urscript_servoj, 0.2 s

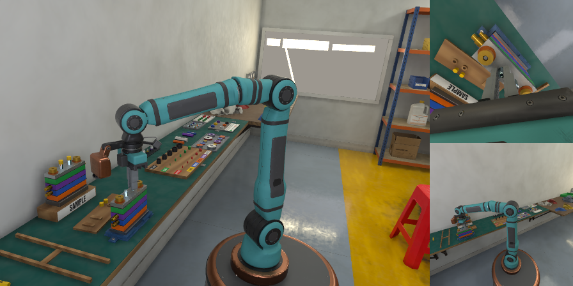R joints -22 -3 105 0 78 -16, 585 208 942, 0 0 -100, -61 79 0, 10. Base. Camera 435 1218 1442, -11 -94 -32, -99 9 6
servoj([-0.3776, -0.0480, 1.8272, 0.0026, 1.3635, -0.2757])
rq_move(232)
set_base([0.000, 0.000, 0.0000])

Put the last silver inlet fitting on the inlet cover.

servoj([-0.3772, -0.0464, 1.8278, 0.0039, 1.3603, 0.3255])
rq_move(255)
set_base([0.000, 0.000, 0.0001])
